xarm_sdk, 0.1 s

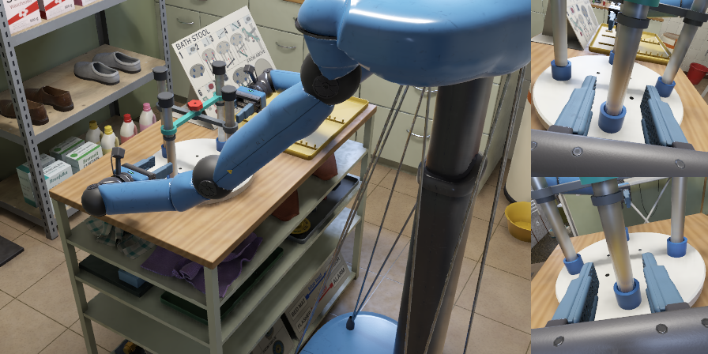R 595 -160 120, 0 99 -10, 100 0 0, 49. L 593 168 120, 0 -99 -10, -100 0 0, 50. Base. Camera -427 1213 1047, 46 -69 -56, -84 -55 -1
right.set_servo_cartesian([595.1, -159.8, 120.5, 179.5, -84.0, 90.8])
right.set_gripper_position(443)
left.set_servo_cartesian([593.5, 167.6, 119.9, 179.3, -84.1, -89.1])
left.set_gripper_position(452)
base.move(0.0, 0.0, 0.0)

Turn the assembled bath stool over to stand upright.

right.set_servo_cartesian([595.0, -156.3, 119.4, 179.7, -84.0, 90.5])
left.set_servo_cartesian([593.4, 164.0, 118.8, 179.0, -84.1, -88.8])
base.move(0.0, -0.1, 0.0)
